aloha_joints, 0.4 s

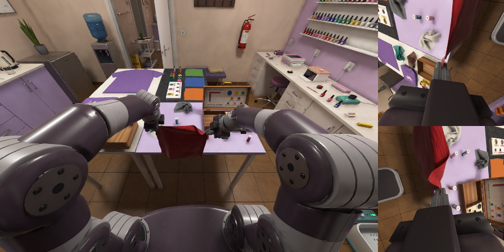R joints 4 -16 31 108 39 37 -123, 433 -134 1078, 44 34 -83, 89 -6 45, 2. L joints -17 -9 17 104 -19 45 -64, 444 126 1122, 45 11 -89, -89 6 -44, 2. Torso joints 662. Base. Camera 22 -5 1541, 71 -4 -71, -6 -100 0
[-0.297, -0.152, 0.305, 1.815, -0.339, 0.783, -1.112, 0.02, 0.075, -0.286, 0.544, 1.892, 0.673, 0.639, -2.144, 0.02, 0.662, 0.000, 0.000, 0.000]

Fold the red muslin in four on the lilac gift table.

[-0.302, -0.168, 0.367, 1.888, -0.383, 0.681, -1.047, 0.00, 0.079, -0.297, 0.635, 1.922, 0.770, 0.567, -2.265, 0.03, 0.662, 0.000, 0.000, 0.000]
